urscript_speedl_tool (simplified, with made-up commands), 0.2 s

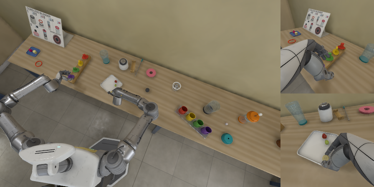R -239 1318 520, -63 74 21, 54 24 81, 9, tips 15 32 134, 17 68 136, 7 47 77, -11 44 68. L -596 1184 619, 53 77 36, 56 0 -83, 51, tips 13 -17 134, 25 -84 136, 7 -85 136, -11 -85 131. Base. Camera 1365, 2 93 36, 100 -2 0

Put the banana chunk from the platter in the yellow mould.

right: speedl(in_tool([-0.092, 0.035, -0.188, -0.30, 0.03, 0.26]), a=5)
right: rq_move(255)
right: set_thumb([0.000, 0.000, 0.000])
right: set_index([0.000, 0.000, 0.000])
right: set_middle([0.000, 0.000, 0.000])
right: set_ring([0.000, 0.005, -0.011])
left: speedl(in_tool([0.000, 0.001, -0.002, 0.00, 0.00, 0.00]), a=5)
left: rq_move(129)
left: set_thumb([0.000, 0.000, 0.000])
left: set_index([0.000, 0.000, 0.000])
left: set_middle([0.000, 0.000, 0.000])
left: set_ring([0.000, 0.000, 0.000])
set_base([0.000, 0.000, 0.00])
